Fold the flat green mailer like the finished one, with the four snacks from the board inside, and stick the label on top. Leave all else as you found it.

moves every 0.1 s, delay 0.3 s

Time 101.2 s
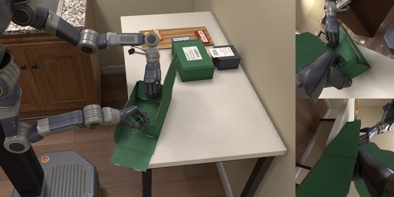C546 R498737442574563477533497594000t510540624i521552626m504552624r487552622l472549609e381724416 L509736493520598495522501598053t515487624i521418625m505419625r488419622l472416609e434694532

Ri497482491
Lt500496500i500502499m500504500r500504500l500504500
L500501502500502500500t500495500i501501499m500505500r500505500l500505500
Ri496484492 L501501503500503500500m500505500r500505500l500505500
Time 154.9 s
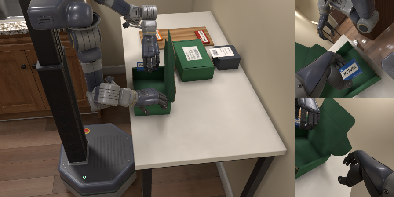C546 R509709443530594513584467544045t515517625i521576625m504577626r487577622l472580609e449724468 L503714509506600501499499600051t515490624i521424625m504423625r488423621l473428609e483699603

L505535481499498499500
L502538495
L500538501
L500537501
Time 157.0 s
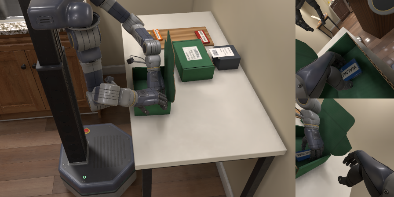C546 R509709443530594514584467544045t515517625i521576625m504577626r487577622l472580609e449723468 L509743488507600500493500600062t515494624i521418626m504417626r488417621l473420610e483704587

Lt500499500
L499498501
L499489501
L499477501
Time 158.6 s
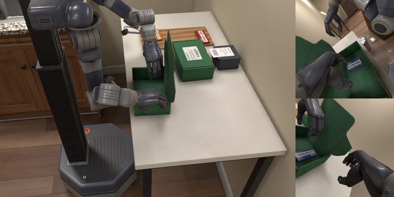C546 R509709443530594514584467544045t515517625i521576625m504577626r487577622l472580609e449723469 L505714509505600500476501597065t515493624i521414626m504413626r488413621l473411609e481702600

L490497569501483502500
L497498569501482502500
L518501563501481502500
L540504554502479501500e495493514
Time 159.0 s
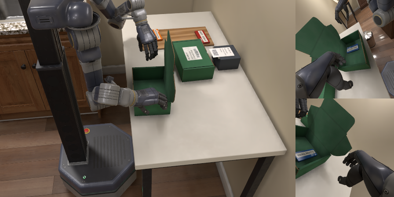C546 R509709443530594514584467544045t515517625i521576625m504577626r487577622l472580609e449723468 L498713540502600499452502588065t515493624i521414626m504413626r488413621l473411609e456712614

L554507547502478500500e512488518
L560507542502478500500e520487516
L561506539502478499500e525486513
L560505539502478498500e526485511
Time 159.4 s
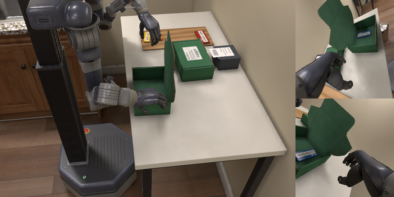C546 R508709443530594514584467544045t515517625i521576625m504577626r487577622l472580609e449723468 L505713567500600500429500570065t515493624i521414626m504413626r488413621l473411609e441713617

L560505539502478499500e528484509
L561506539502478499500e531482506
L561506539502478498500e532481503
L561506539502478498500e534479501
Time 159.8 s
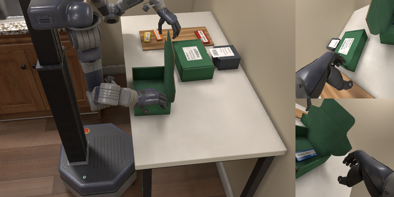C546 R509709443530594514584467544045t515517625i521576625m504577626r487577622l472580609e449724468 L532716585500600503410499543065t515493624i521414626m504413626r488413621l473411609e451707624

L561506539502478498500e537477497
L559506537502479498500e538475493
L548504531502482498500
L535502523502487498500
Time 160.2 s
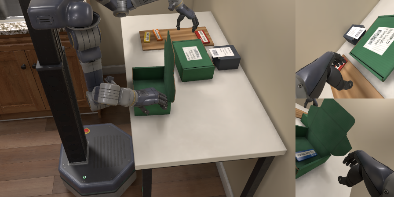C546 R509709443530594513584467544045t515517625i521576625m504577626r487577622l472580609e449723468 L558719603499600505401498511065t515493624i521414626m504413626r488413621l473411609e466698626

L519501512501493499500
hold
hold
L499500500501500499500
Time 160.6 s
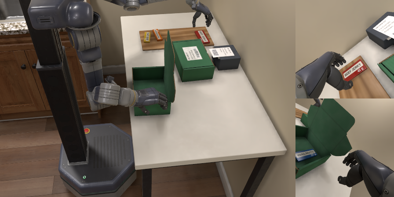C546 R509709443530594513584467544045t515517625i521576625m504577626r487577622l472580609e449723468 L580721617498600506401499484065t515493624i521414626m504413626r488413621l473411609e480688623

hold
L499501500t500503500i500497500m500497500r500496500l500497499
L500508500t500504500i500496500m500496500l500496499
L501516501
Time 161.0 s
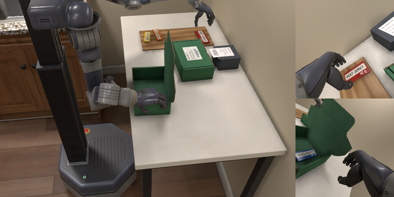C546 R508709443530594514584467544045t515517625i521576625m504577626r487577622l472580609e449723468 L582721618499600507402500482065t515493624i521414626m504413626r488413621l473411609e481688622

L502524501500501500500
L503530501r500499500
L502530500500501500500
L501526500
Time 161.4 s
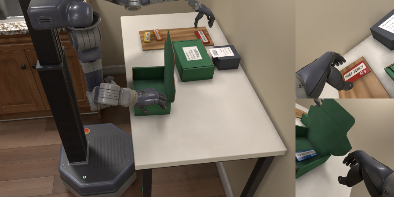C546 R509709443530594514584467544045t515517625i521576625m504577626r487577622l472580609e449723468 L582725618499600507402500482071t515496624i521410626m504410626r488409621l473409609e481689621

L500519500
L499512500
L499505500
hold
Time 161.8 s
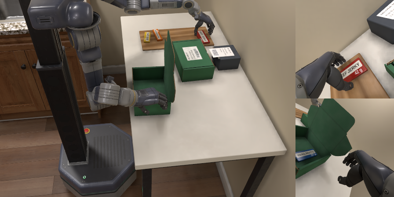C546 R509709443530594514584467544045t515517625i521576625m504577626r487577622l472580609e449723468 L583737618498600507401499483073t515497624i521410626m504409626r488409621l473409609e480692618

Li500499500
hold
L499500500t500496500i500502500m500503500r500504500l500504501
Lt500494500i500504500m500505500r500505500l500505501
Lt500494500r500505500l499504500
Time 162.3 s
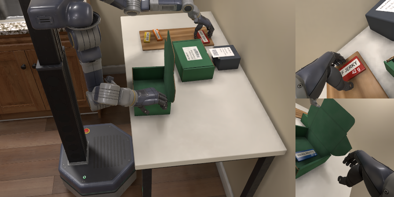C546 R509709443530594514584467544045t515517625i521576625m504577626r487577622l472580609e449723468 L584741618499600507401500483073t515497624i521410626m504409626r488409621l473409609e480693617

Lt500495500i500504500m500505500r500505500l499499499
Lt500495500i500504500m500505500r500505500l499497498
Lt500495500i500504500m500505500r500505500l499497498
Lt500496500i500505500m500505500r500505500l499492498
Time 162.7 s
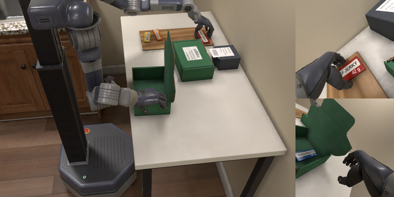C546 R509709443530594514584467544045t515517625i521576625m504577626r487577622l472580609e449723468 L584741618499600507401500483064t515491624i521412626m504414626r488414621l473417611e480693617

Lt500496500m500505500r500505500
Lt500501500i500505500m500500499r500505500
Li500505500r500499500
Li500505500r500499500
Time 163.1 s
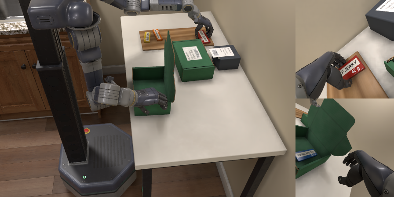C546 R509709443530594514584467544045t515517625i521576625m504577626r487577622l472580609e449723468 L584741618499600507401500483056t515488624i521415625m504419626r488420621l473414610e480693617

Li500505500
Li500505500
hold
Lt500497500i500501500
Lt500492500i500502500m500501500r500501500
Lt500491500i500503500
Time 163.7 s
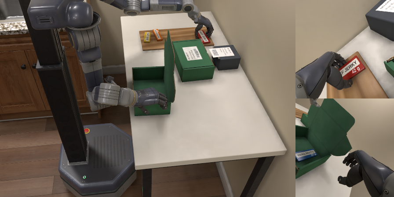C546 R509709443530594514584467544045t515517625i521576625m504577626r487577622l472580609e449723468 L584741618499600507401500483055t515489624i521419625m504419625r487420621l472410609e480693617

Li500504499m500502500
Li500505499
hold
Li500505500
L499499500
L499490500e501495504
L498478499e501492507
L496462498500501499500
L490453495500503500500
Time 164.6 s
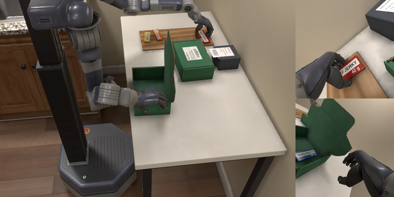C546 R509709443530594514584467544045t515517625i521576625m504577626r487577622l472580609e449723468 L584741618499600507401500483053t515487625i521419625m504419625r487420622l472410609e480693617

L473460484500509500500
L455474472500515500500
L444486466500518500500e465522510
L440492464500520501500e464522507
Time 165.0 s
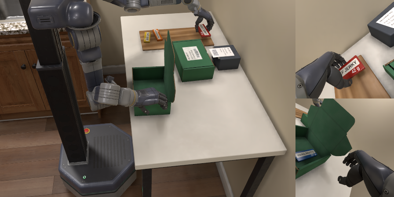C546 R509709443530594514584467544045t515517625i521576625m504577626r487577622l472580609e449723468 L582727617499600507401500485053t515487625i521419625m504419625r487421622l472410609e480690621

L439495463500521501500e465522502
L440496463499520501500e467521498
L440496462499520501500e468519495
L440495462500521501500
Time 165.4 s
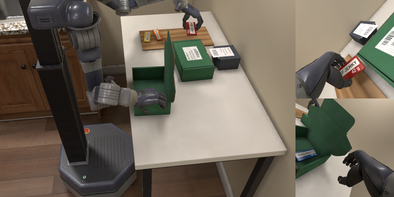C546 R508709443530594514584467544045t515517625i521576625m504577626r487577622l472580609e449723468 L560719603501600507401501511053t515487625i521419625m504419625r487421622l472410609e465699625

L440495463500520501500
L440495463499520501500
L440495462499521501500e474513486
L440496462500521501500e476511486
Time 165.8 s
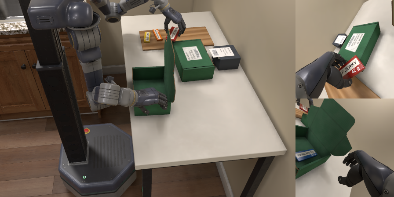C546 R509709443530594514584467544045t515517625i521576625m504577626r487577622l472580609e449723468 L534717587504600507409501540053t515487625i521419625m504419625r487421622l472410609e450708623

L443496460500521501500e482511484
L449496456500521501500e492508488
L469497450500521501500e521493509
L492500444499521501500e551482519
